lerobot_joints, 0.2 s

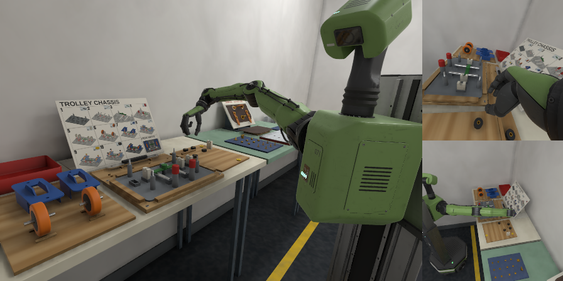R joints -37 113 44 84 107, 441 -559 133, -5 36 -93, 87 47 13, 27, tips 15 26 124, 24 68 125, 7 68 126, -10 40 66. Torso joints 553. Base. Camera 381 499 383, -3 -97 -26, -100 2 6
{"j1.pos": -37.1, "j2.pos": 112.8, "j3.pos": 44.2, "j4.pos": 83.6, "j5.pos": 107.0, "grip.pos": 28, "thumb_x.pos": 14.8, "thumb_y.pos": 25.9, "thumb_z.pos": 124.0, "index_x.pos": 24.0, "index_y.pos": 67.7, "index_z.pos": 125.3, "middle_x.pos": 6.5, "middle_y.pos": 67.7, "middle_z.pos": 125.5, "ring_x.pos": -9.7, "ring_y.pos": 39.9, "ring_z.pos": 66.3, "t1.pos": 553.2, "forward.pos": 0.0, "left.pos": 0.0, "turn_left.pos": 0.0}

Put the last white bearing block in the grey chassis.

{"j1.pos": -37.5, "j2.pos": 112.6, "j3.pos": 42.5, "j4.pos": 84.6, "j5.pos": 104.9, "grip.pos": 28, "thumb_x.pos": 14.9, "thumb_y.pos": 26.0, "thumb_z.pos": 124.0, "index_x.pos": 24.2, "index_y.pos": 68.0, "index_z.pos": 125.3, "middle_x.pos": 6.5, "middle_y.pos": 67.6, "middle_z.pos": 125.6, "ring_x.pos": -9.7, "ring_y.pos": 39.9, "ring_z.pos": 66.0, "t1.pos": 553.2, "forward.pos": 0.0, "left.pos": 0.0, "turn_left.pos": 0.0}
